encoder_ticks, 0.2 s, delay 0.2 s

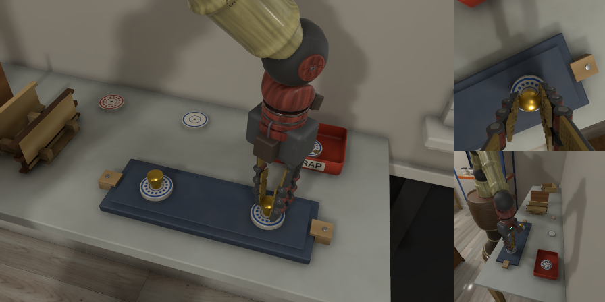R joints 16 30 27 77 0 46 153, 657 -178 63, 0 0 -100, 18 -98 0, 27. Torso joints 249. Camera 296 -459 585, 50 54 -68, 76 -65 3
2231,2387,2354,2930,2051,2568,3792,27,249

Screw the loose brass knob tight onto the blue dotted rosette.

2230,2388,2354,2928,2047,2570,3953,42,249
